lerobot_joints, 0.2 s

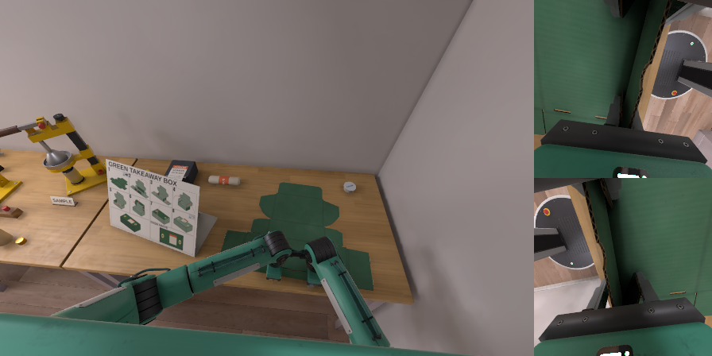R joints -1 7 -25 98 5 -95 -61, 417 -131 903, -1 -1 -100, 100 -6 -1, 50. L joints 25 13 -67 87 28 -87 -31, 425 0 900, -1 1 -100, -100 7 1, 11. Torso joints 942. Base. Camera 133 6 1732, 67 5 -74, 7 -100 0
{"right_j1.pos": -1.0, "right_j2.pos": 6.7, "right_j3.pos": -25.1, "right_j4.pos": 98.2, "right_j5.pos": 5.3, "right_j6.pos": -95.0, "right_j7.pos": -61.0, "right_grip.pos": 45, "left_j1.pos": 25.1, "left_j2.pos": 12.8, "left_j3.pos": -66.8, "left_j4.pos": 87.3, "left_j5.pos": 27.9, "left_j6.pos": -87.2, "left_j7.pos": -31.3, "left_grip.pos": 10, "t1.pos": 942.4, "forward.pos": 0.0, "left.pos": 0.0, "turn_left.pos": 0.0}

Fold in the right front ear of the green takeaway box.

{"right_j1.pos": -1.0, "right_j2.pos": 6.7, "right_j3.pos": -25.0, "right_j4.pos": 98.2, "right_j5.pos": 5.4, "right_j6.pos": -95.0, "right_j7.pos": -61.1, "right_grip.pos": 9, "left_j1.pos": 25.1, "left_j2.pos": 12.8, "left_j3.pos": -66.7, "left_j4.pos": 87.2, "left_j5.pos": 28.1, "left_j6.pos": -87.3, "left_j7.pos": -31.3, "left_grip.pos": 0, "t1.pos": 942.4, "forward.pos": 0.0, "left.pos": 0.0, "turn_left.pos": 0.0}
